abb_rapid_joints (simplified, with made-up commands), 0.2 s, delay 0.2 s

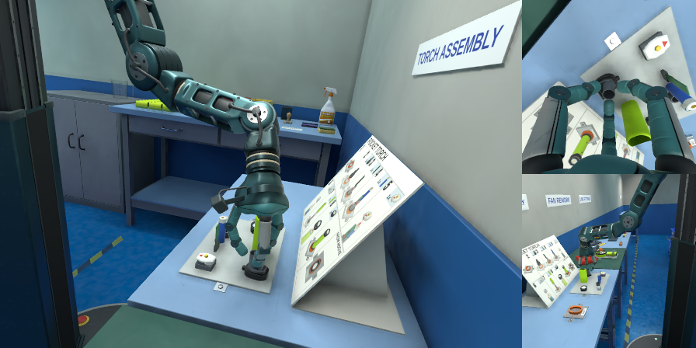R joints 42 19 62 -37 -61 -113, 365 -338 54, 0 0 -100, 12 99 0, 29, tips 0 -23 152, 20 11 152, -20 11 153. Torso joints 838. Base. Camera 197 -768 361, 34 89 -31, 94 -32 11
MoveAbsJ [42.4,19.0,61.9,-36.7,-60.6,-113.0], v10, fine, tool0;
g_MoveTo 29.4;
Set_thumb [0.0,-23.1,152.2];
Set_index [19.9,11.5,152.0];
Set_middle [-19.9,11.5,152.7];
Set_torso [838.1];
Set_base [0.0,0.0,0.0];

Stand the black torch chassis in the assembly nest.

MoveAbsJ [42.4,19.0,61.8,-36.7,-60.5,-113.0], v10, fine, tool0;
g_MoveTo 17.4;
Set_thumb [0.0,-16.0,152.8];
Set_index [14.5,8.5,152.6];
Set_middle [-13.1,7.4,152.8];
